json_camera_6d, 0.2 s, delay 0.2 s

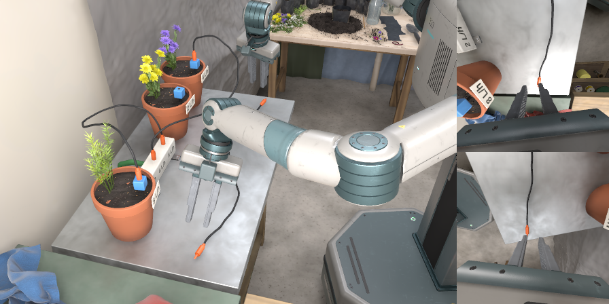R 98 -234 1522, 6 60 80, -83 -42 38, 30. L -69 153 1068, -22 89 39, 96 27 -7, 30. Base. Camera 879, -1 -77 -63
{"right": {"position": [0.098, -0.234, 1.522], "rotation": [-0.559, 0.684, -0.469, -0.827, -0.418, 0.376], "gripper": 0.030}, "left": {"position": [-0.069, 0.153, 1.068], "rotation": [0.169, -0.360, 0.917, 0.960, 0.271, -0.070], "gripper": 0.030}, "base": [0.000, 0.000, 0.000]}

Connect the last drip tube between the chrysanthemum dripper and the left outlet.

{"right": {"position": [0.113, -0.207, 1.540], "rotation": [-0.429, 0.844, -0.321, -0.880, -0.311, 0.359], "gripper": 0.030}, "left": {"position": [-0.065, 0.185, 1.064], "rotation": [0.341, -0.120, 0.932, 0.912, 0.281, -0.298], "gripper": 0.030}, "base": [0.000, 0.000, 0.000]}
